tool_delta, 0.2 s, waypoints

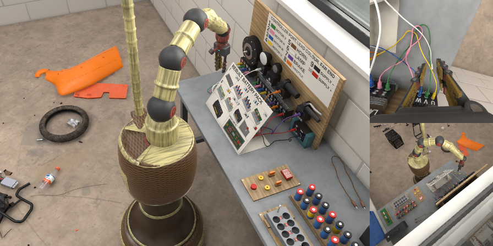R 234 1371 1781, 6 100 5, -64 0 76, 30. Base. Camera 1483, 1 72 69, 100 -1 0

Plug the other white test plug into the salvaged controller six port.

R518496508498502485485 B500500500
